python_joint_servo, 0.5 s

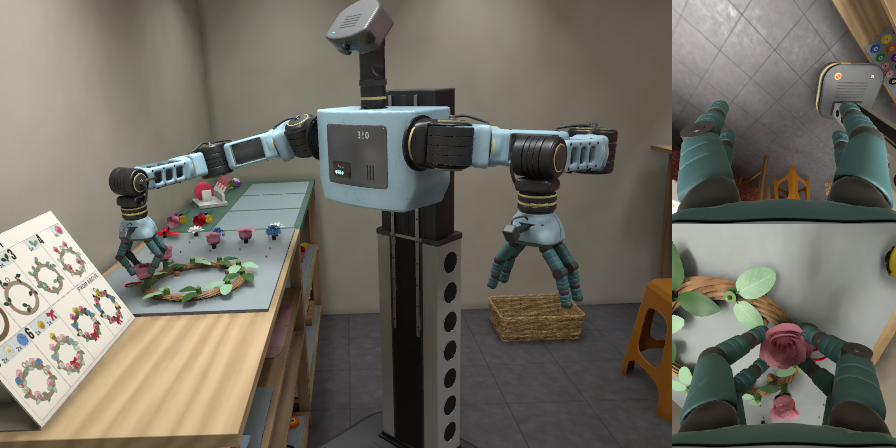R joints 64 58 -66 85 -106 96 -112, 498 -373 84, -7 -8 -99, 72 -69 0, 30, tips 19 -22 130, 19 24 130, -19 22 130, -19 -22 130. L joints 96 134 -91 130 -91 96 -93, 202 501 158, 0 0 -100, 0 -100 0, 112, tips 19 66 131, 19 -66 131, -19 -66 131, -19 66 131. Torso joints 681. Base. Camera 1039 938 513, -65 -72 -25, -73 68 -5
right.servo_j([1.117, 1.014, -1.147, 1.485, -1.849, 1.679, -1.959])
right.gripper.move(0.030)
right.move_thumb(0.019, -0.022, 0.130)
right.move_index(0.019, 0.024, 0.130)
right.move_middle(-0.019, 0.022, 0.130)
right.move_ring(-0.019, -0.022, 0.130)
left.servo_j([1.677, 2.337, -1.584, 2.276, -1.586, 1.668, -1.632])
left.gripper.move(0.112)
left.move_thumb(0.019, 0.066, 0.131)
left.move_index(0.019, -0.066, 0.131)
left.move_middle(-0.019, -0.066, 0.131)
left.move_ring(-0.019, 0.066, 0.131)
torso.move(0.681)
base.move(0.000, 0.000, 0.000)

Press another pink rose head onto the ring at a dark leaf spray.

right.servo_j([1.113, 1.005, -1.154, 1.468, -1.854, 1.674, -1.982])
right.gripper.move(0.015)
right.move_thumb(0.018, 0.003, 0.119)
right.move_index(0.019, -0.016, 0.108)
right.move_middle(-0.019, -0.014, 0.111)
right.move_ring(-0.019, 0.015, 0.110)
left.servo_j([1.677, 2.334, -1.582, 2.277, -1.585, 1.670, -1.628])
